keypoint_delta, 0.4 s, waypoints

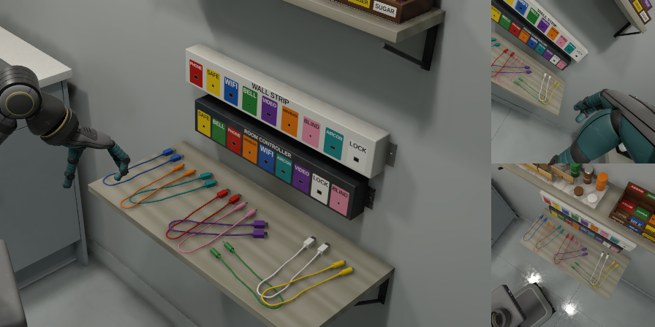R -230 692 992, 0 100 0, 91 0 41, 79, tips 13 -10 103, 16 89 104, 3 73 104. Base. Camera 1139, 2 55 83, 100 -3 0

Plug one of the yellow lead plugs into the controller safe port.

R500500500516500507484500493t500500500i498500500m501464462
